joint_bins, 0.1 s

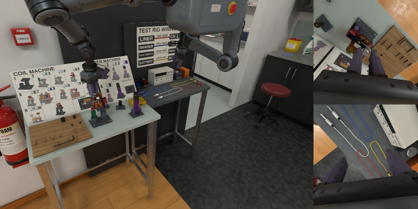R joints -10 5 -11 120 31 -99 95, 391 -218 1098, 19 8 -98, 91 -40 14, 94. L joints -4 81 -29 117 -63 -22 142, 274 433 1073, 0 0 -100, -49 87 0, 21. Torso joints 711. Base. Camera -601 650 1523, 70 -50 -51, -56 -83 5

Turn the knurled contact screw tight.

128 128 128 128 128 128 128 255 128 127 128 127 128 127 127 56 128 128 128 128
